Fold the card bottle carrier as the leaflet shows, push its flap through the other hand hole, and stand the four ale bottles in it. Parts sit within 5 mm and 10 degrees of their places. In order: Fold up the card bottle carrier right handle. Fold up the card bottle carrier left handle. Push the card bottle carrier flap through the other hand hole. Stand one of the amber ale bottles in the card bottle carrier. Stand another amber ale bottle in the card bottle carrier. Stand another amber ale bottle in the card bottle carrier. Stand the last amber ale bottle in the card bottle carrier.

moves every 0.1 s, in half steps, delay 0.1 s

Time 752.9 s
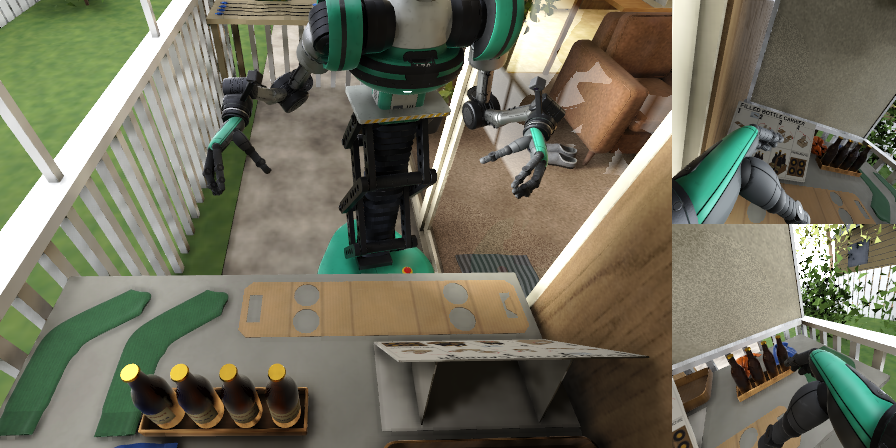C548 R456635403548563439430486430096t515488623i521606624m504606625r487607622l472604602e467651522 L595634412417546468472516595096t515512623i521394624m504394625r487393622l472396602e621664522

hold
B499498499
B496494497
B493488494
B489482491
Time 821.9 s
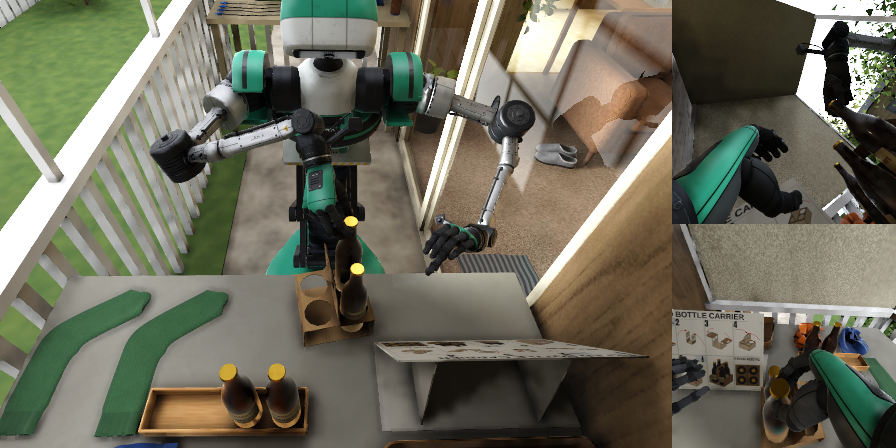C548 R512647381552585487475500403021t515529624i524565625m506565624r490543556l478542551e413638423 L555662371432517428520598504057t515490624i521417626m504417625r487417622l472415609e622641472

R500552500500500502500
R500558500e492522508
R498556500e492520508
R498544500e490518508
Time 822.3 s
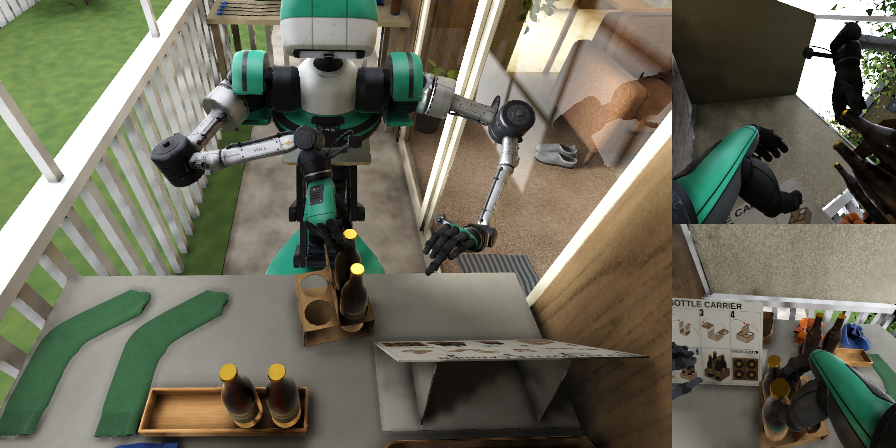C548 R512659381551585487475500403021t515529624i524565625m506565624r490543556l478542551e412642424 L555662370432517428520598504057t515490624i521417626m504417625r487417622l472415609e622641472

R498530502502500500500
R500516502
hold
R498504502
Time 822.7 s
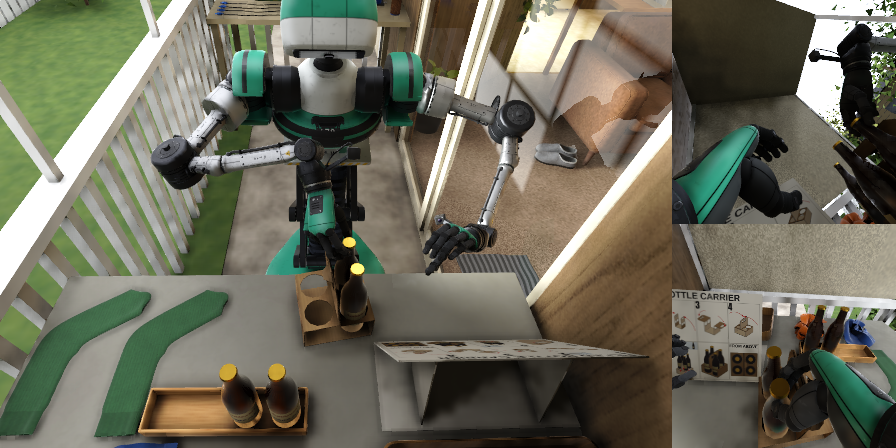C548 R512663381551585487475500403021t515529624i524565625m506565624r490543556l478542551e411644425 L555662371432517428520598504057t515490624i521417626m504417625r487417622l472415609e622641472

hold
hold
R500502500i498488496m500494498
R500496500500500500500
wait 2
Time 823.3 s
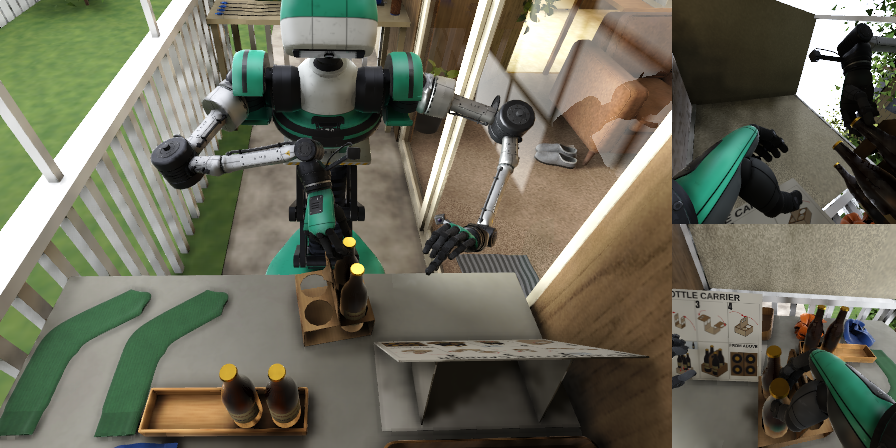C548 R512663381551585487475500403021t516529624i524565625m506565624r490543556l478542551e411645425 L555662371432517428520598504057t515490624i521417626m504417625r487417622l472415609e622641472

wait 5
R500500502t502514496i498492498m500496499
Rt501504499i499498499m500499499
Rt500499500i500501500m500501500
Rt500499500m500502500
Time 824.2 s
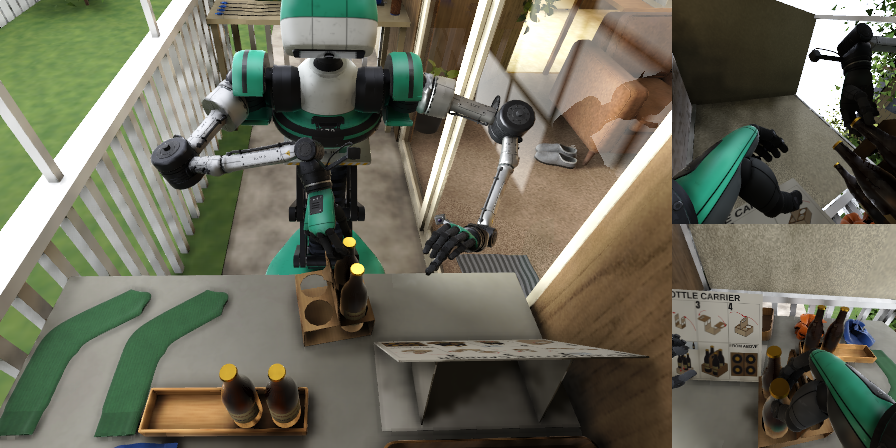C548 R512663381551585487475500403023t515528624i524566625m506565624r490543556l478542551e411645425 L555662371432517428520598504057t515490624i521417626m504417625r487417622l472415609e622641472

Rt500498500i500501500m500502500
Rt500498500i500502500m500503500
R498498500t500493500i500507500m500506501r500499502l500499501
Rt500491500i500508500m500508501r500499504l500498504
Rt500493500l501497504
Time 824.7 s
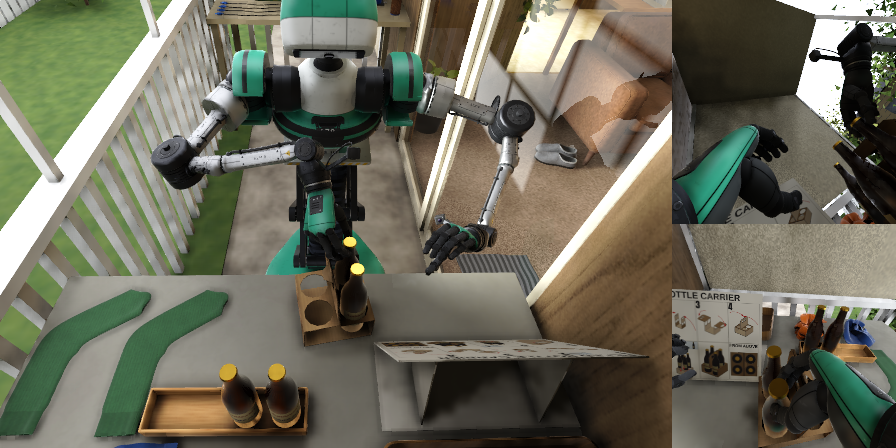C548 R512663381551585487475500403033t515523624i524571625m506570624r490542557l478541551e411645425 L555662371432517428520598504057t515490624i521417626m504417625r487417622l472415609e622641472

R500500500i500503500r500499506l501499505
Rm500502500
Rr500499505l500500503
hold
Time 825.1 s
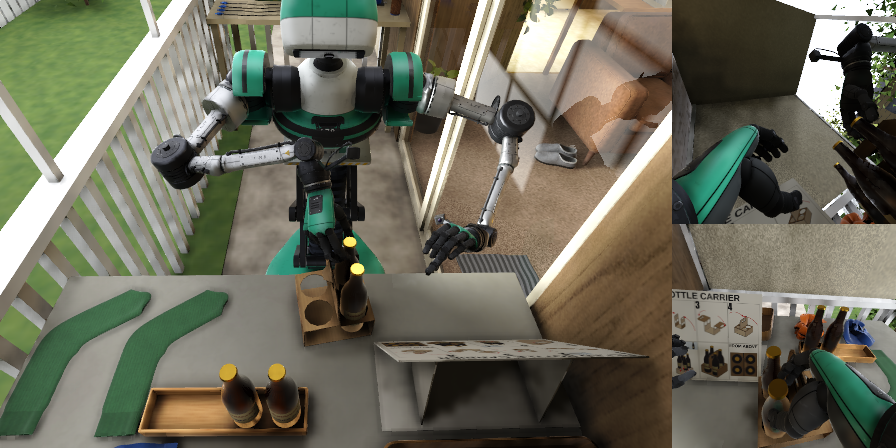C548 R512663381551585487475500403043t515518624i524576625m506575625r490541563l478539557e411645425 L555662371432517428520598504057t515490624i521417626m504417625r487417622l472415609e622641472

Rl500500502
R500496500r500500501
R500486500l501500501
R500470500
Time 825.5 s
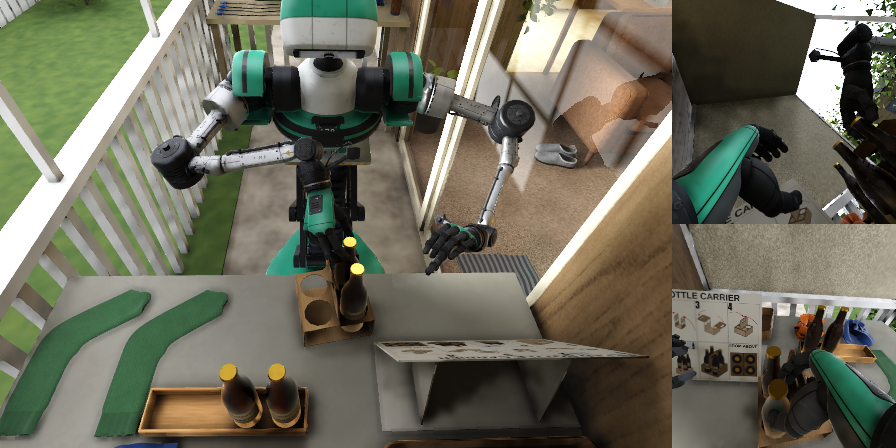C548 R512662381551585487475500403044t515517624i524576625m506576625r490540566l478539559e411645425 L555662371432517428520598504057t515490624i521417626m504417625r487417622l472415609e622641472

R500444498
R494426490500502500500
R475432465500508500500
R455452438500512498500e486474503
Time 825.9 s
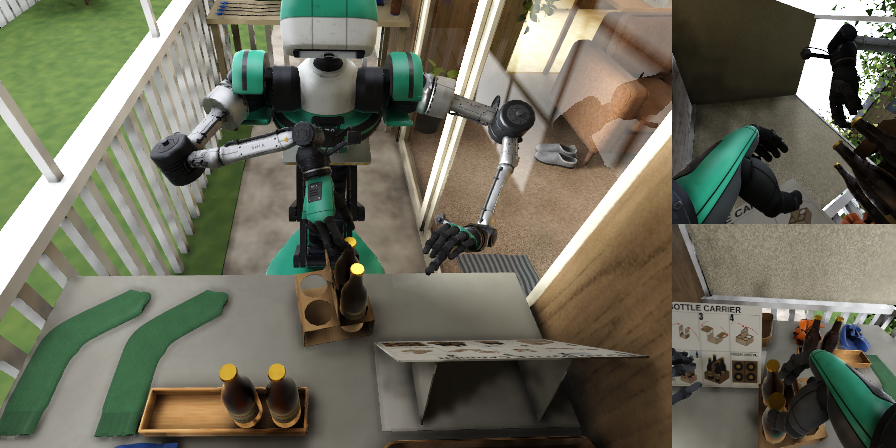C548 R510650378550585486473500404044t515517624i524576625m506576625r490540566l479539559e413639423 L555662371432517428520598504057t515490624i521417626m504417625r487417622l472415609e622641472

R436472413498516498500
R424482397498520498500
R420488391498520498500
R420490391498520496500
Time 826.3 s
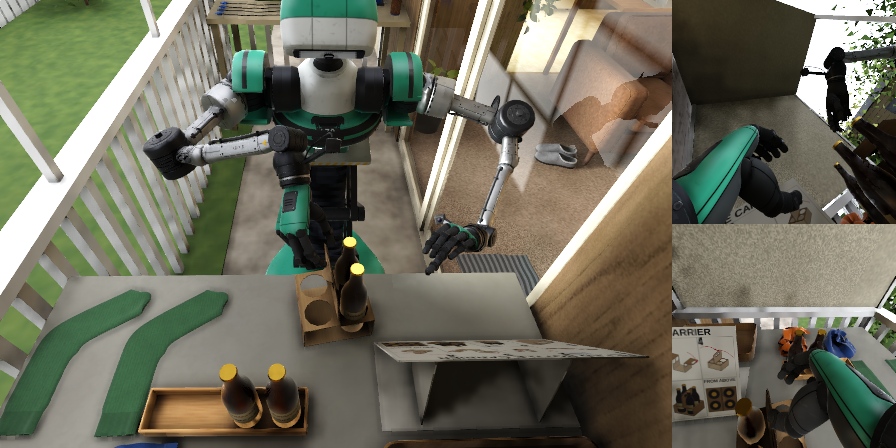C548 R498646361550585481463500407044t515517624i524576625m506576625r490540566l479539559e409637424 L555662371432517428520598504057t515490624i521417626m504417625r487417622l472415609e622641472

R422492393496522496500e496492502
R424496395496522498500e502490498
R428500401496520498500e508492494
R432508407498518498500e514498493
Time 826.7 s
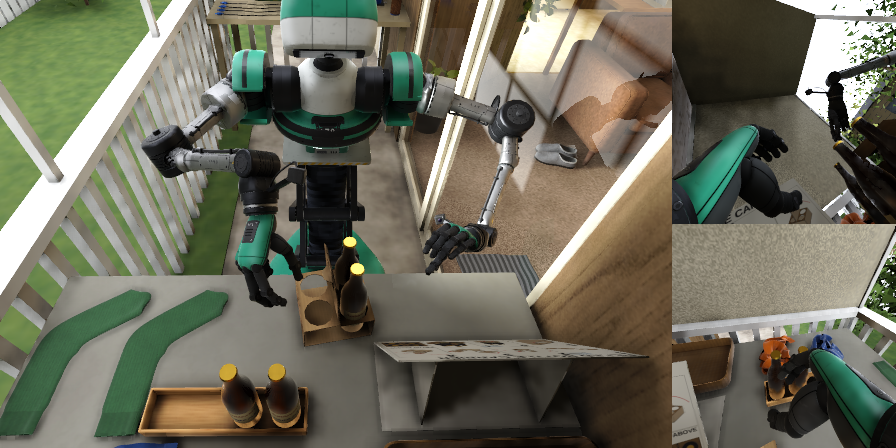C548 R483644339548583473451500413044t515517624i524576625m506576625r490540566l479539559e409636425 L555662371432517428520598504057t515490624i521417626m504417625r487417622l472415609e622641472

R438514411498518498500e520498491
R439518413498518500500e526496489
R441520418498516500500
R445518422496516500500
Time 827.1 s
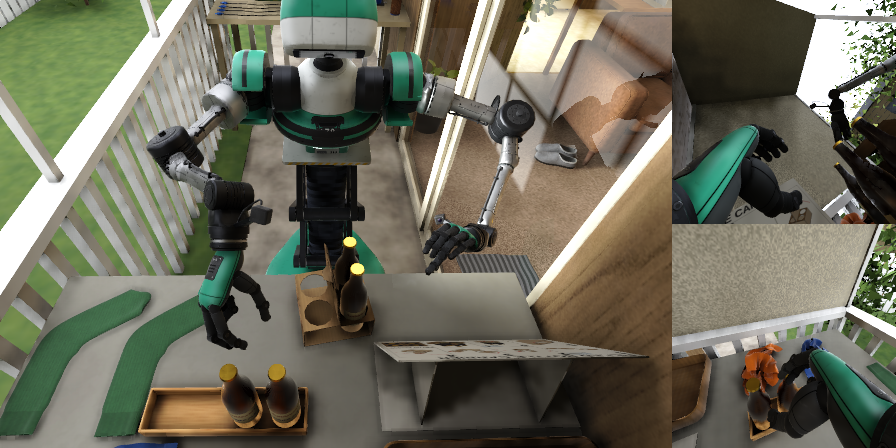C548 R470647321546583467441501419044t515517624i524576625m506576625r490540566l479539559e413635423 L555662371432517428520598504057t515490624i521417626m504417625r487417622l472415609e622641472

R458514438496512498500
R472508459498510500500
R487502481
hold
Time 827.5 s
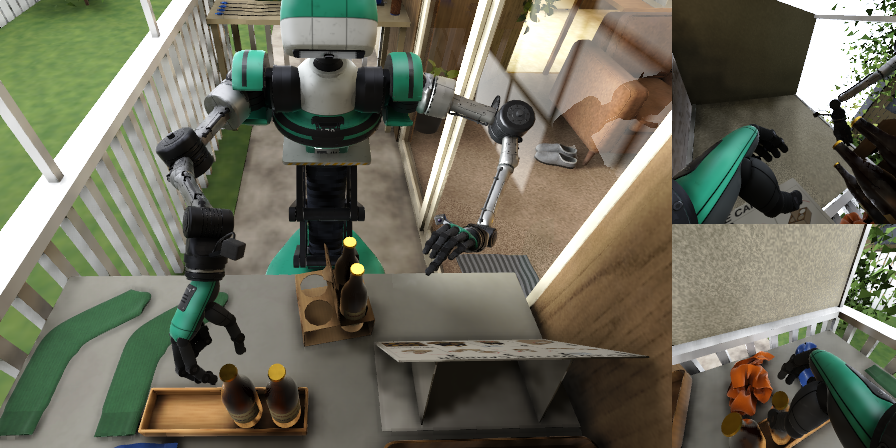C548 R462649309544582463435500424044t515517624i524576625m506576625r490540566l479539559e419634420 L555662371432517428520598504057t515490624i521417626m504417625r487417622l472415609e622641472

R500500500
hold
hold
R502508500
R500520502
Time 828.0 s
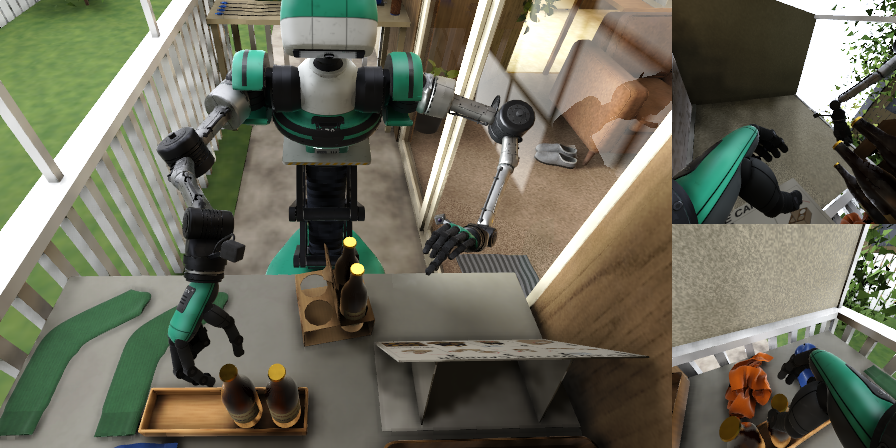C548 R461649309543582463435500424044t515517624i524576625m506576625r490540566l479539559e420634420 L555662371432517428520598504057t515490624i521417626m504417625r487417622l472415609e622641472

R500534502t500503500i500499500m500499500
R498542502t500507500i500497500m500497500r500500497l500500498
R498544500t500505500i500495500m500496500r500499500l500500501
R498538500m500495500r500500501l500500501
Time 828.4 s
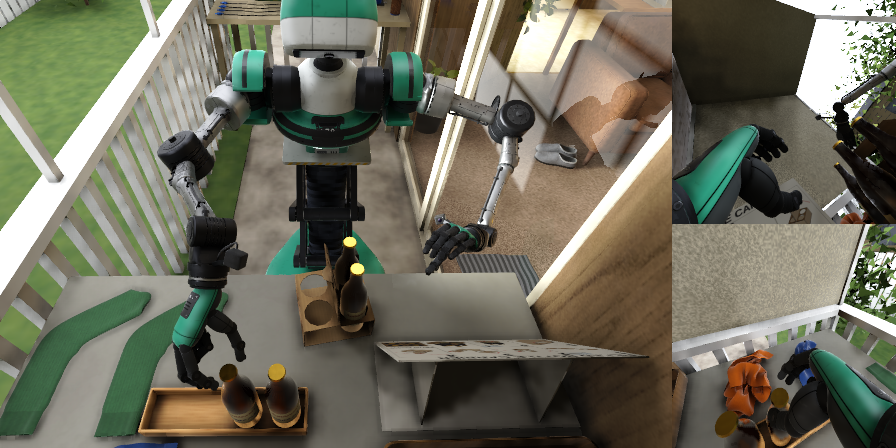C548 R462656309543582463435500424040t515520624i524575625m506575625r490540565l479539559e419637421 L555662371432517428520598504057t515490624i521417626m504417625r487417622l472415609e622641472

R500524502t500507500i500492500m500491500l500500501
R500512502t500502500i500498500m500498500
Rt500507499i499497500m500498500r500500499l500500499
Rt501514496i499494498m500496498r500500497l501500497
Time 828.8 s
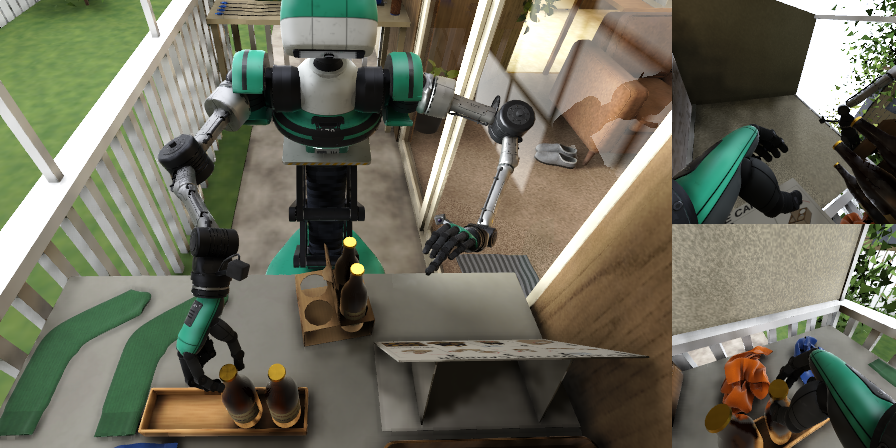C548 R461661309543582463435500424027t516526624i524567625m506567625r490540566l479539560e418640421 L555662371432517428520598504057t515490624i521417626m504417625r487417622l472415609e622641472

Rt502521493i499489497m500491496
Rt501518494m500492497r500500497
Rr500500497l501500497
hold
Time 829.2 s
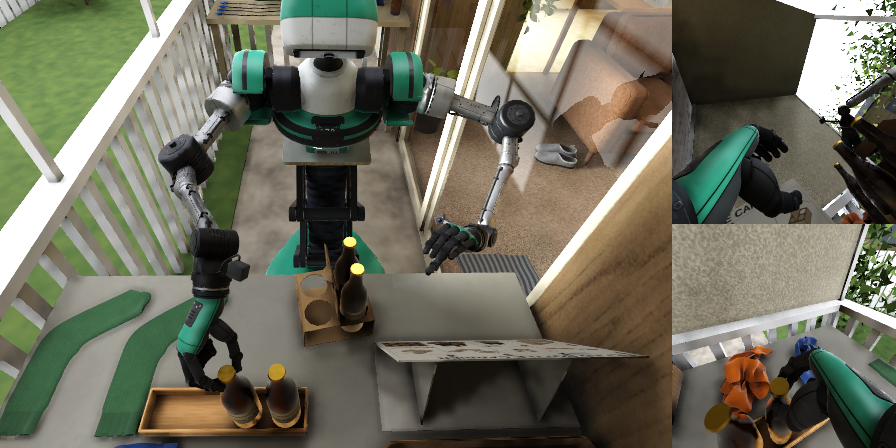C548 R461661309543582463435500424021t516530623i524567625m507566624r490540563l479539557e418640421 L555662371432517428520598504057t515490624i521417626m504417625r487417622l472415609e622641472

Ri498490497m499493498r500500497
Rr500500497l500500498
hold
hold
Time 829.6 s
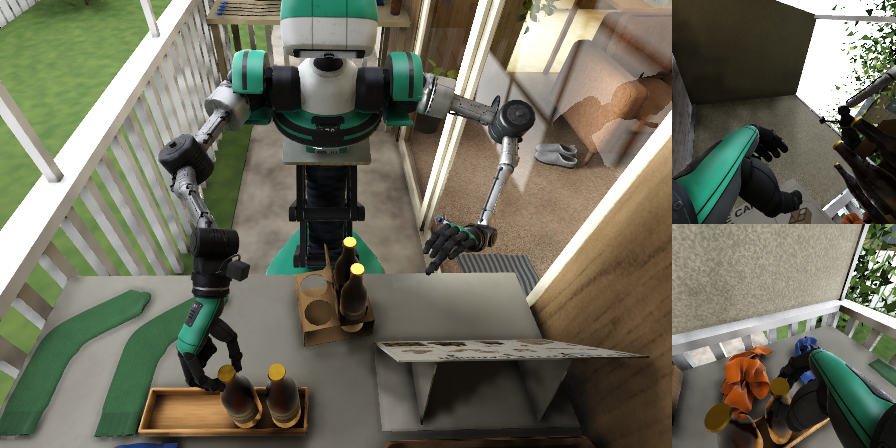C548 R461661309543582463435500424021t515530623i523567625m506566624r490540559l479539554e418640421 L555662371432517428520598504057t515490624i521417626m504417625r487417622l472415609e622641472

Rt502517495r500501498l500501498
hold
R500500500
Rr499501499l500501499
hold
hold
Rr500502499l500501500
hold
hold
R500502500
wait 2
R498492500
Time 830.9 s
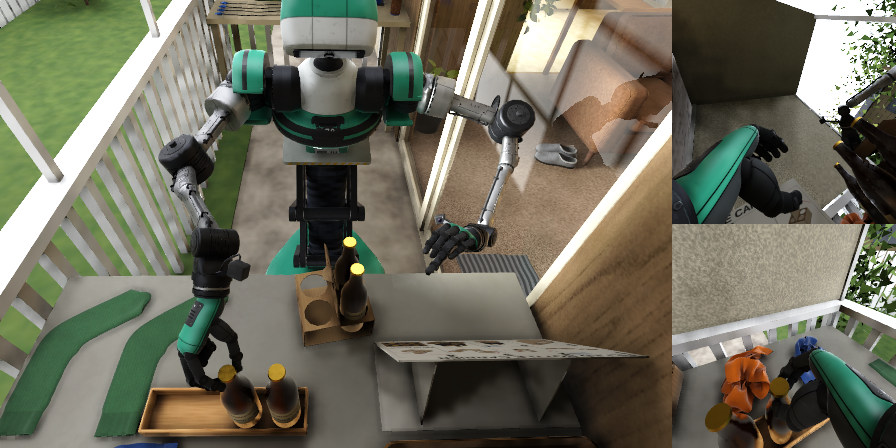C548 R462661309543582462435500424021t515530623i523567625m506566624r490543556l478542551e418640421 L555662371432517428520598504057t515490624i521417626m504417625r487417622l472415609e622641472

R498478500
R500456504t502519494i499487497m500491497e496476500
R503434514498498498500
R507426536498496500500
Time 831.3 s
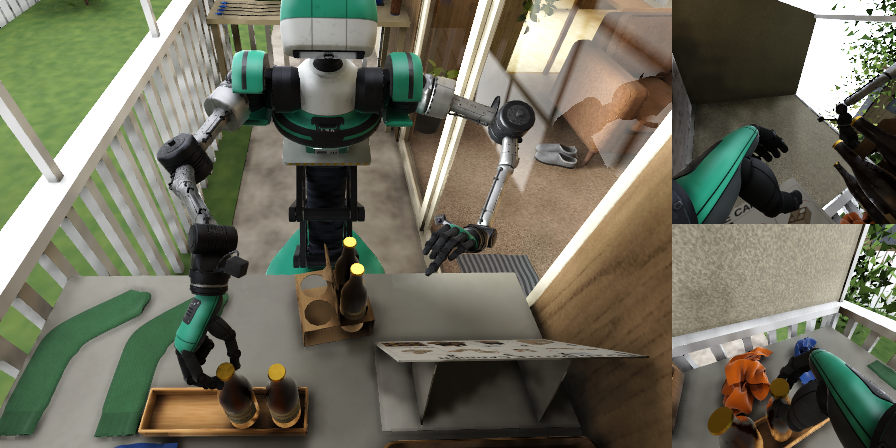C548 R461657309543582463435500424021t514530623i524566625m506566624r490543556l478542551e418638421 L555662370432517429520598504057t515490624i521417626m504417625r487417622l472415609e622641472

R512434557500492500500t505520494
R521448575502490502500
R529458585502488502500
R538464590502486502500e459496520
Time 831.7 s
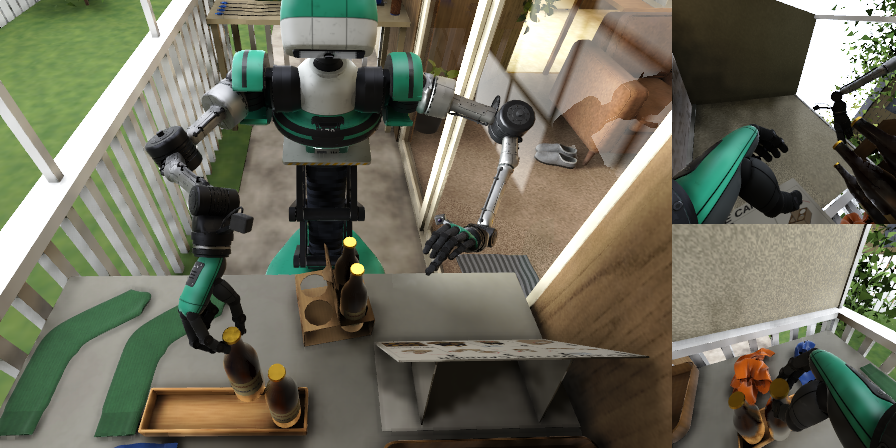C548 R465645323544583466439499420021t514530624i524566625m506565624r490543556l478542551e409635424 L555662370432517428520598504057t515490624i521417626m504417625r487417622l472415609e622641472

R546466590502486502500e469494517
R550468588502486502500e480492511
R553468584502486500500e488494508
R551472576502486500500e492492504
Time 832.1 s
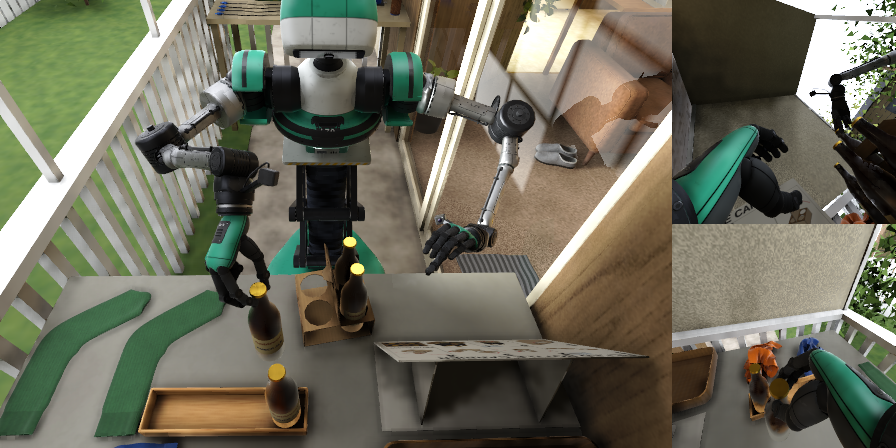C548 R473640339546584470446499416021t515530624i524566625m506565624r490543556l478542551e405635427 L555662370432517428520598504057t515490624i521417626m504417625r487417622l472415609e622641472

R549476568502488500500e500490500
R550486556502490502500e508492494
R550488546502490502500t505521493e516494491
R550496538502490502500e518498489
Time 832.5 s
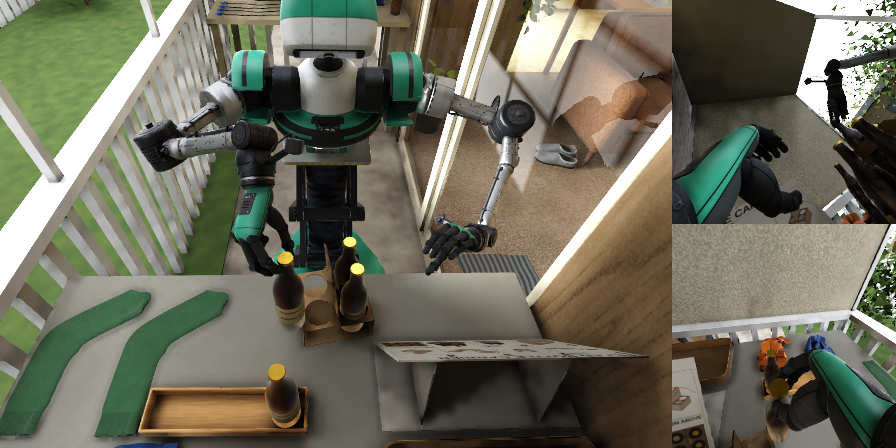C548 R485637353547584475453500412021t515530624i524566625m506565624r490543556l478542551e406633426 L555662371432517428520598504057t515490624i521417626m504417625r487417622l472415609e622641472

R549496534500492500500e516496491
R539502528500494500500
R529504521500494500500
R517508513
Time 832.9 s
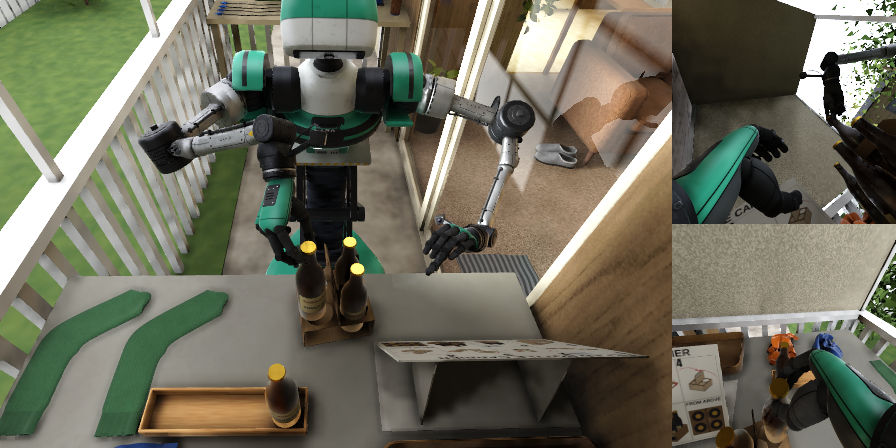C548 R493638358548585477457499410021t516530624i524566625m506565624r490543556l478542551e408633425 L555662370432517428520598504057t515490624i521417626m504417625r487417622l472415609e622641472

R510512506
R504510502
R502506502
R500498502500500500500
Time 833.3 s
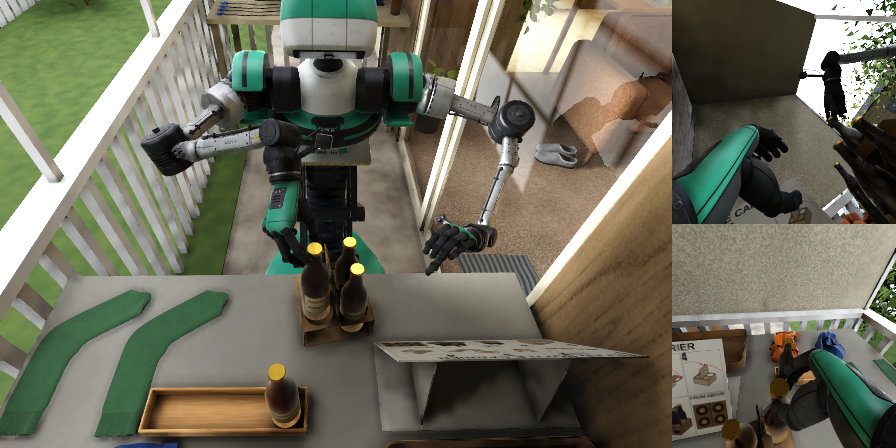C548 R494641359548585478458500409021t516530624i524566626m506565624r490543556l478542551e409634424 L555662370432517428520598504057t515490624i521417626m504417625r487417622l472415609e622641472

R500496502
hold
Ri497487496m500493498
hold
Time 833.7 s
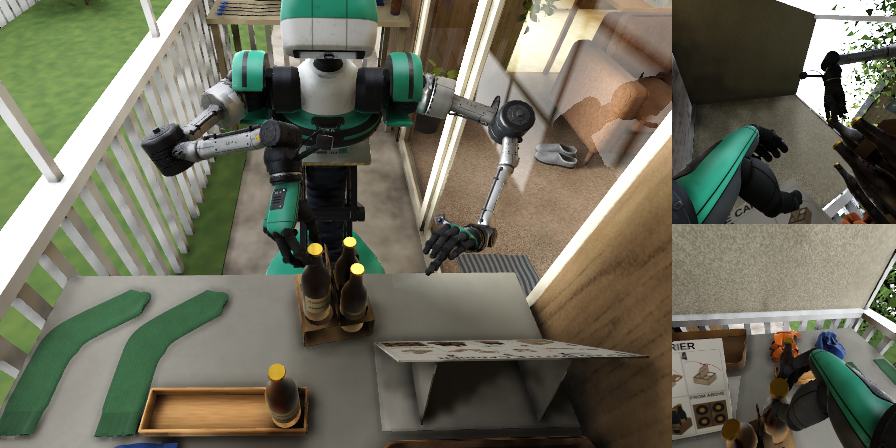C548 R495641359548585478458500409021t516530624i524566626m506565624r490543556l478542551e409634424 L555662371432517428520598504057t515490624i521417626m504417625r487417622l472415609e622641472

hold
hold
R500494504
hold
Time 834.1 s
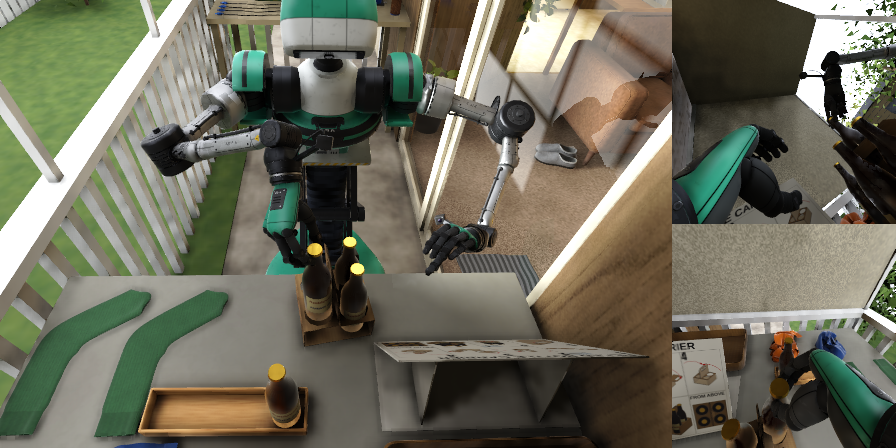C548 R495641359548585478458500409021t516530624i523566626m506565625r490543556l478542551e409634424 L555662370432517428520598504057t515490624i521417626m504417625r487417622l472415609e622641472

R500494504
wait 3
R500500502
R500502500
R500506500
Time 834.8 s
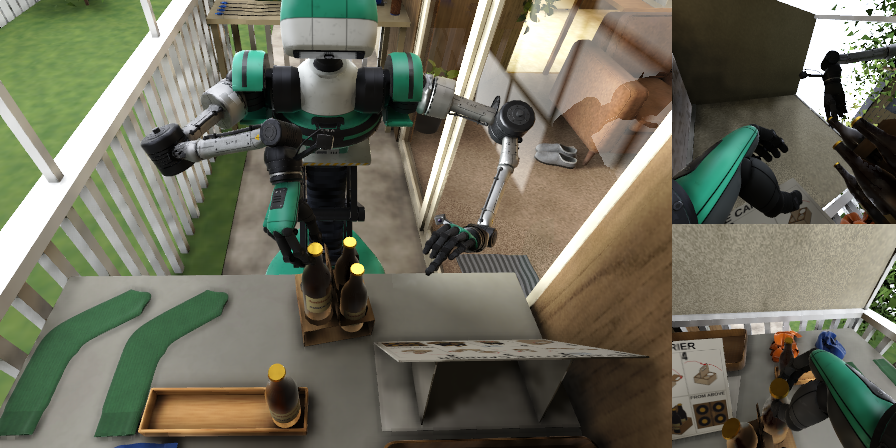C548 R495641359548585478458500409021t516530624i523566626m506565625r490543556l478542551e409634424 L555662370432517428520598504057t515490624i521417626m504417625r487417622l472415609e622641472

R500506500
R500506502
R500504502
R500504502
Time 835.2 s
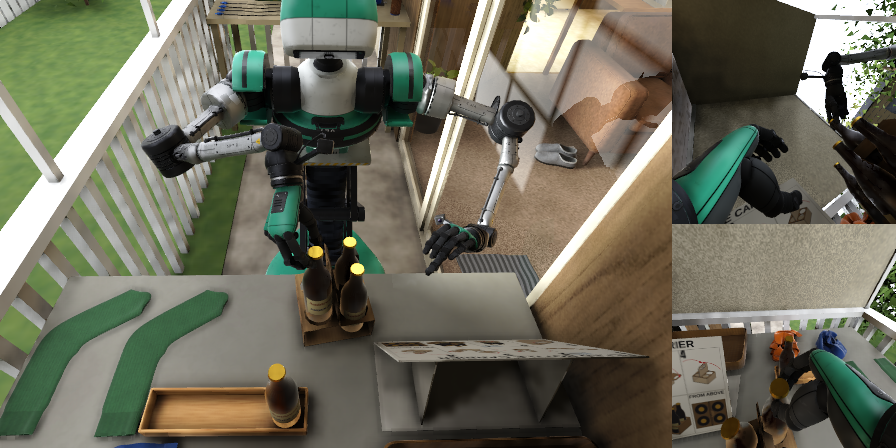C548 R495643359548585478458500409021t516530624i523566626m506565625r490543556l478542551e409635424 L555662370432517428520598504057t515490624i521417626m504417625r487417622l472415609e622641472

R500506502
R500504502
R498504502
R498502502
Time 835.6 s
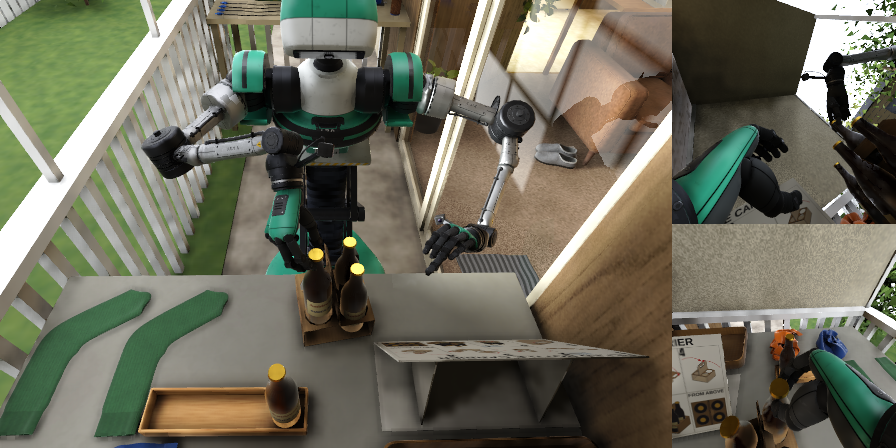C548 R495645359548585478458500409021t516530624i523566626m506565625r490543556l478542551e409636425 L555662370432517428520598504057t515490624i521417626m504417625r487417622l472415609e622641472

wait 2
R500496502
hold
Rt503521493i499487496
R498498502
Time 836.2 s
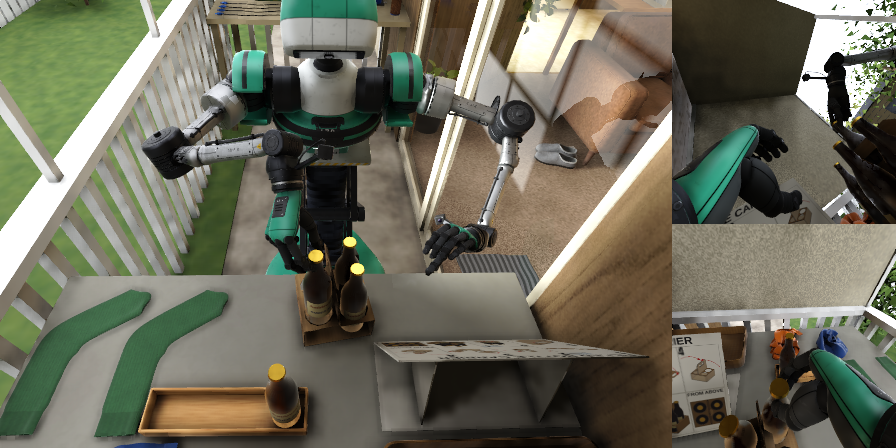C548 R495646359548585478458500409021t516530624i523566626m506565625r490543556l478542551e409637425 L555662370432517428520598504057t515490624i521417626m504417625r487417622l472415609e622641472

R498512502
R500532502
R500552502500500502500
R500562502e492522508
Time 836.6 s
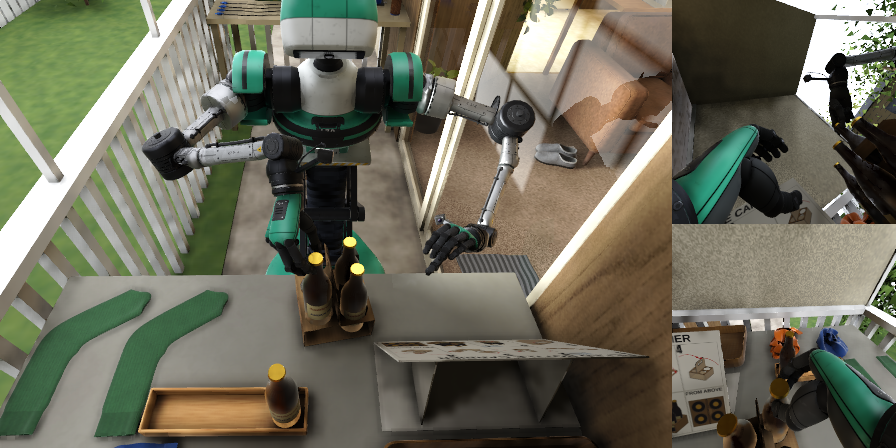C548 R495649359548585478458500409021t515530624i523566626m506565625r490543556l478542551e408638425 L555662371432517428520598504057t515490624i521417626m504417625r487417622l472415609e622641472

R500558502e492518508
R500546502500500500500
R500530502
R500518502
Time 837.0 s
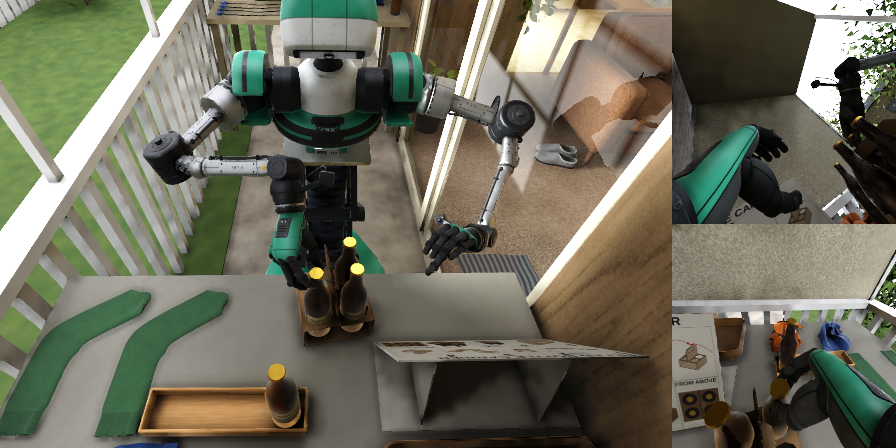C548 R495662359547585478458500409021t515530624i523566626m506565625r490543556l478542551e407644427 L555662370432517428520598504057t515490624i521417626m504417625r487417622l472415609e622641472

hold
hold
hold
hold
R498498500500500500500
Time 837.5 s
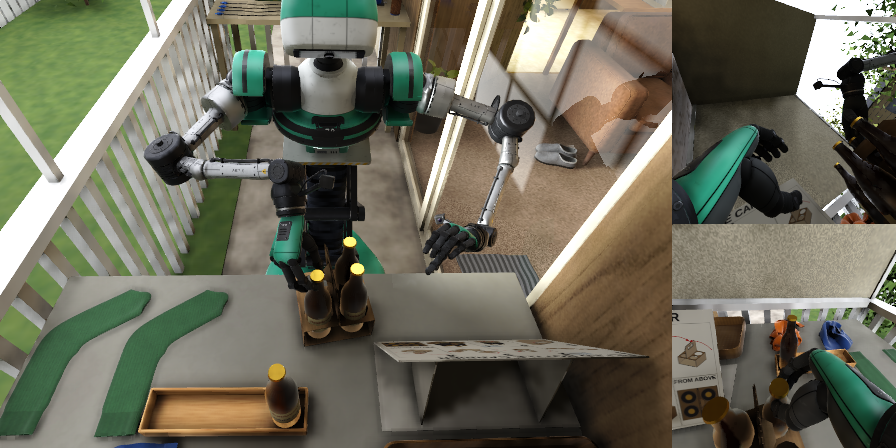C548 R495663359548585477459499409021t516530624i524566625m506565625r490543556l478542551e407644427 L555662371432517428520598504057t515490624i521417626m504417625r487417622l472415609e622641472

hold
R500498500
hold
hold
hold
R500496500
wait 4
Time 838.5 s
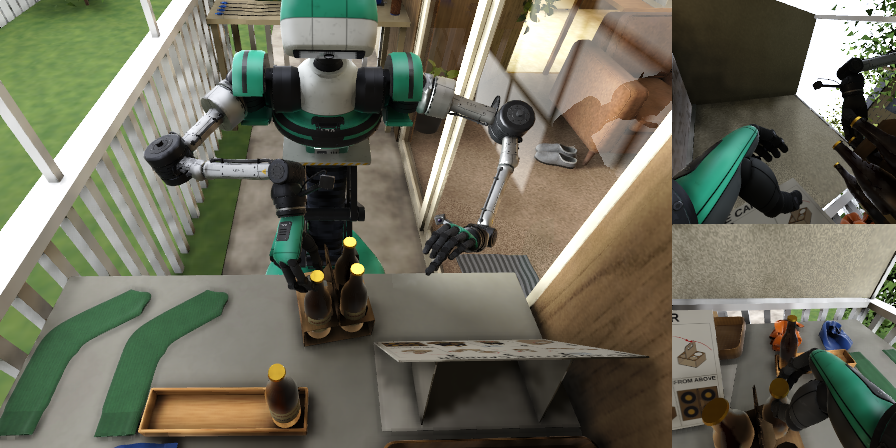C548 R496662359548585478458499409021t515530624i523566626m506565625r490543556l478542551e407644427 L555662371432517428520598504057t515490624i521417626m504417625r487417622l472415609e622641472

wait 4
R500498502t501511497i499493498m500497499
Rt501500500i500499500m500499500
Rt500499500i500501500m500501500
Rt500499500i500502500m500502500
Rt500499500i500502500m500503500
Rt500498500i500503500m500503500
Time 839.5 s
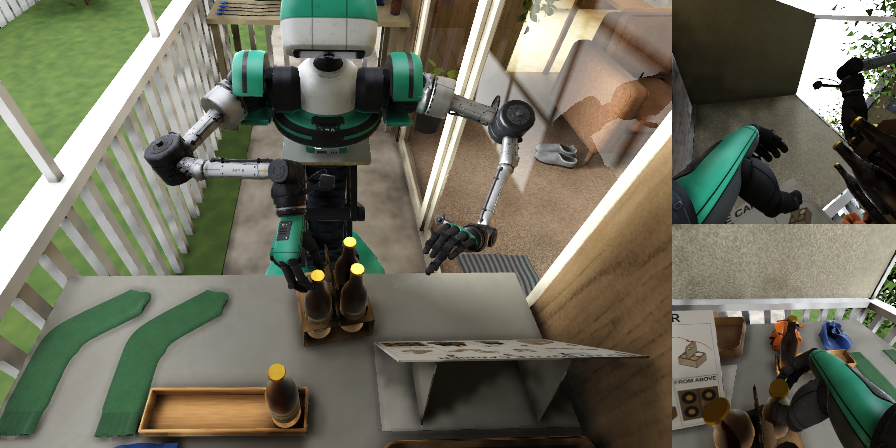C548 R496662359548585477459499409025t515527624i524568626m506566625r490543556l478542551e407644427 L555662371432517428520598504057t515490624i521417626m504417625r487417622l472415609e622641472

Rt500491500i500508500m500509501r500499504l501498502
Rt500491500l500499503
Rm500506500r500498507l501498506
Rl500500504
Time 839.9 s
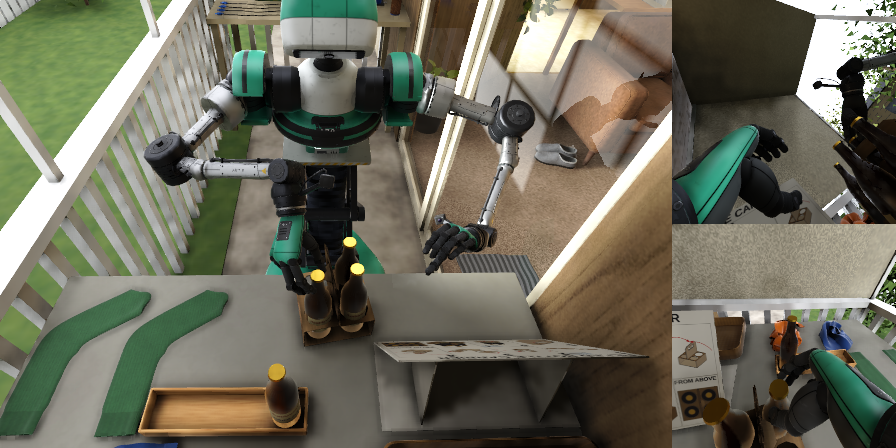C548 R496662359548585477458499409042t515518624i524576626m506575626r490541560l478540554e407644427 L555662371432517428520598504057t515490624i521417626m504417625r487417622l472415609e622641472

R500500500r500501503l500500502
Rr500500502l500500502
Rr500500502
Rr500499502
Rl500500501
R498498500502500502500
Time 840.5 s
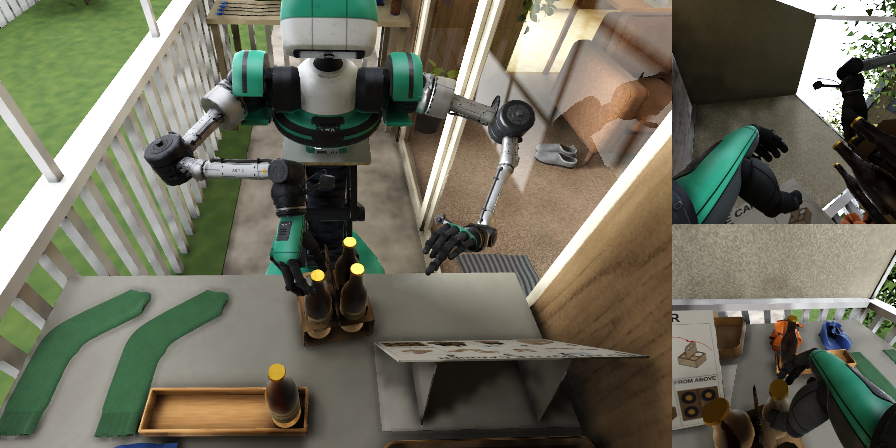C548 R496662359548585477458499409044t515517624i524576626m506576625r490541565l478540558e407644427 L555662371432517428520598504057t515490624i521417626m504417625r487417622l472415609e622641472

R498480502
R498454502l501499501
R498434492500502498500
R493430476500504498500
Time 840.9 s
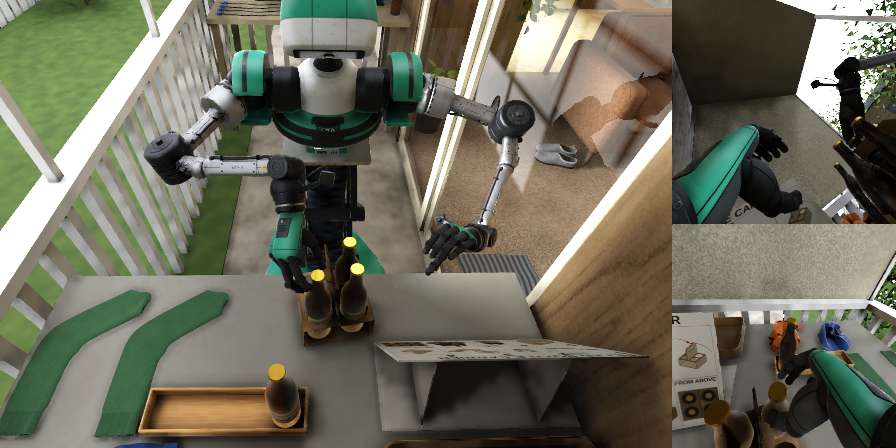C548 R495658359547586478458500409044t515517624i524576626m506576625r490540566l478540559e407642426 L555662371432517428520598504057t515490624i521417626m504417625r487417622l472415609e622641472

R486442451500506498500
R475458421498508498500e521476487
R470474399496510496500e525480487
R465484386496512496500e533484485
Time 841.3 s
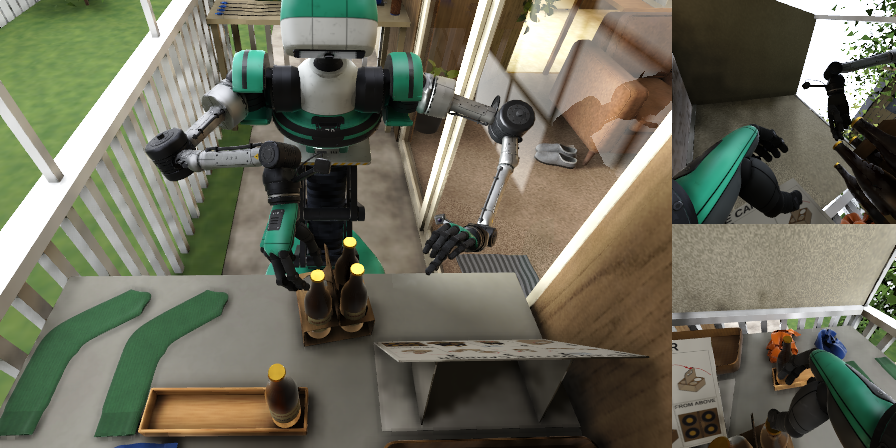C548 R493647350547585476455500411044t515517624i524576626m506576625r490540566l479539560e411637424 L555662371432517428520598504057t515490624i521417626m504417625r487417622l472415609e622641472

R467494389496512496500e541488484
R468504395496512496500e545492484
R472514403496510496500e545494486
R472522411496510498500
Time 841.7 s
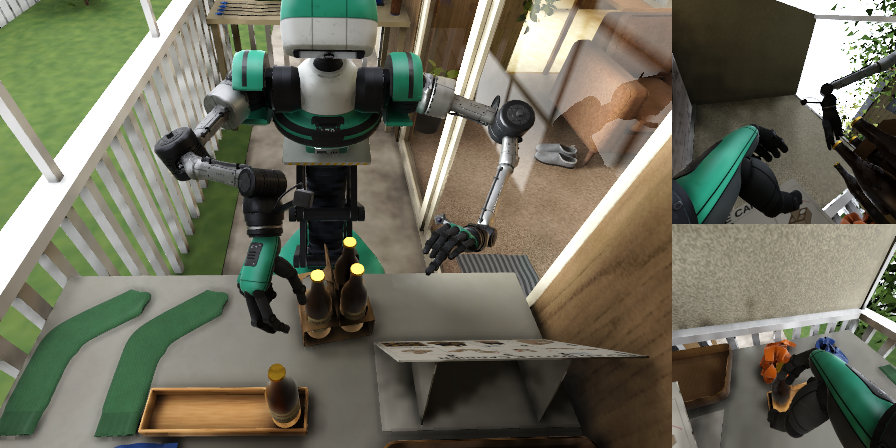C548 R486645327548583472449500414044t515517624i524576626m506576625r490540566l479539560e419634420 L555662371432517428520598504057t515490624i521417626m504417625r487417622l472415609e622641472

R477524425496508498500
R484518445498508498500
R489510468
hold
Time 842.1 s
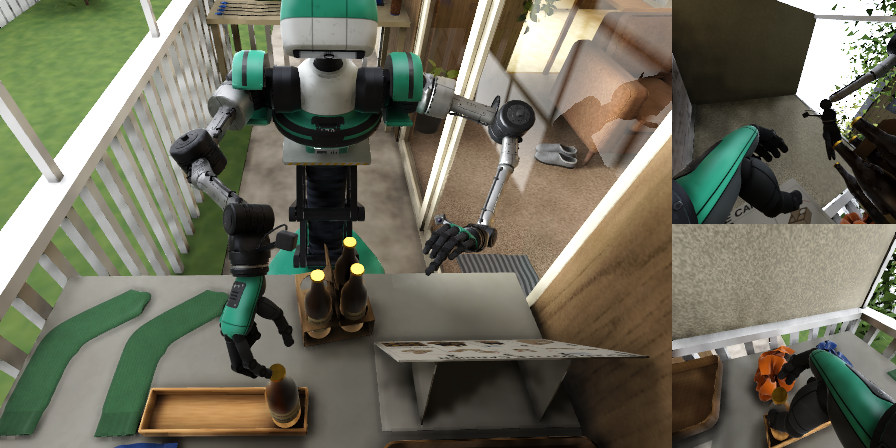C548 R482649311548582469444501417044t515517624i524576626m506576625r490540566l479539560e428633418 L555662371432517428520598504057t515490624i521417626m504417625r487417622l472415609e622641472

hold
R500500500
hold
hold
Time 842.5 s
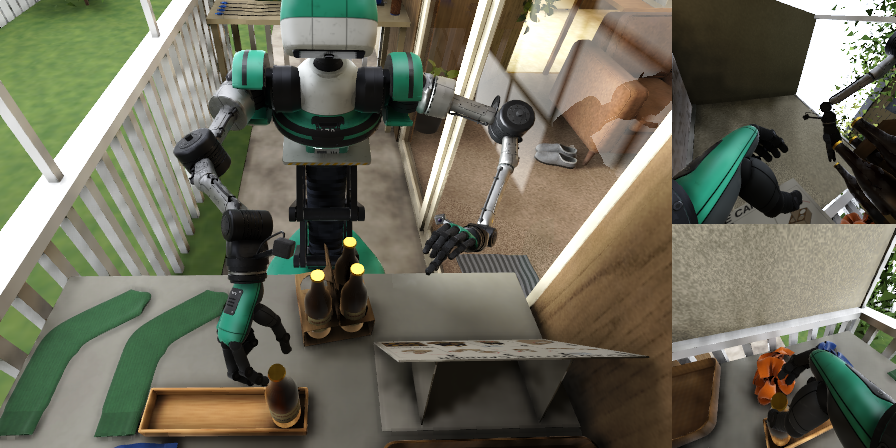C548 R481649310547582468443500418044t515517624i524576626m506576625r490540566l479539560e430633417 L555662371432517428520598504057t515490624i521417626m504417625r487417622l472415609e622641472

hold
hold
R500512502
R500526502t500501500i500499500
R500540500
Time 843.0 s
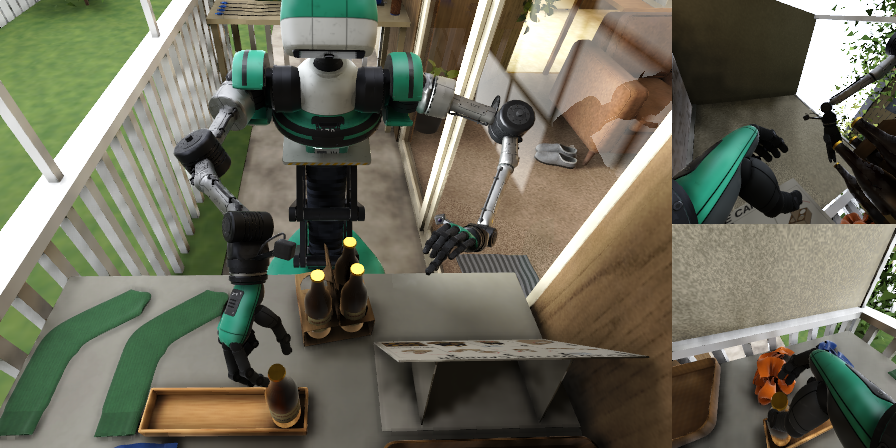C548 R481651310547582468443500418044t515517624i524576626m506576625r490540566l479539560e430633417 L555662371432517428520598504057t515490624i521417626m504417625r487417622l472415609e622641472

R498546500t500503500i500496500m500498500
R500542502t500505500i500495500m500495500
R500532502t500507500i500494500m500493500
R500518500t500511500i500494500m500489500
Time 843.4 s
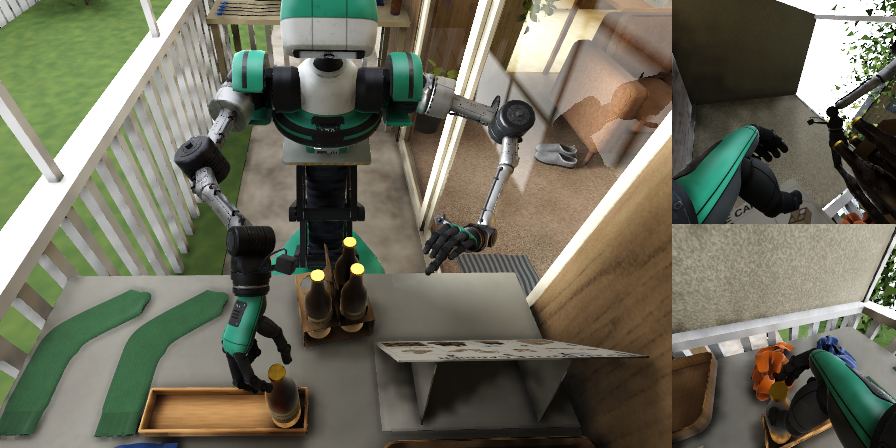C548 R481660310547582468443500418034t515522624i524571626m506571625r490540566l479539560e428638418 L555662371432517428520598504057t515490624i521417626m504417625r487417622l472415609e622641472

R498510500t500510500i500494500m500493500
R500502500t500504500i500494500m500495500
Rt500503499i500497499m500499499
Rt501511497i499494498m500495498r500500498l500500498
Rt502520493i499491496m500491496r500500497
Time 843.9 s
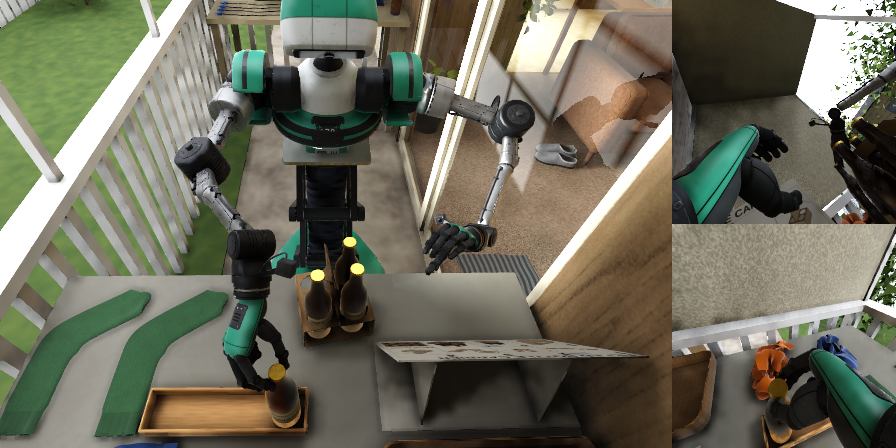C548 R481661310547582468443500418022t515528624i524566625m506565625r490540565l479539559e428639418 L555662371432517428520598504057t515490624i521417626m504417625r487417622l472415609e622641472

Rt501515496i499492498m500493498l501500497
Rt501515496i499492498m500493498r500500497
Rr500500497l501501497
hold
Rr500500497l500500498
Rl500500498
Rr500501497l500500498
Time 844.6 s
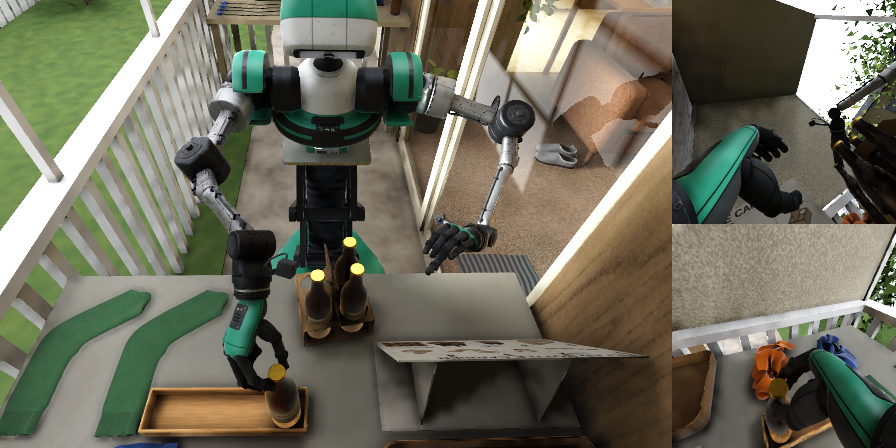C548 R481661310547582468443500418022t515529624i524566625m507565625r490540560l479540554e428639418 L555662371432517428520598504057t515490624i521417626m504417625r487417622l472415609e622641472

hold
Rl500501498
hold
Rr499501499
hold
Rr499501499l500501500
hold
R500500500
hold
R500502500
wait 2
R500490500t501517495i498491498m499492497r500501499
R500476502t501518495m499491497
